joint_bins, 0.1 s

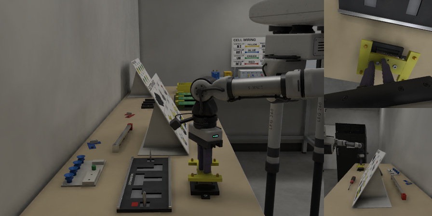R joints -78 101 89 130 82 84 -49, 599 84 72, 0 1 -100, -4 -100 -1, 17. Torso joints 631. Base. Camera 1064 829 436, -40 -89 -21, -91 42 -2

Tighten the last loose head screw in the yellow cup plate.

128 128 128 128 128 128 128 1 128 128 128 128
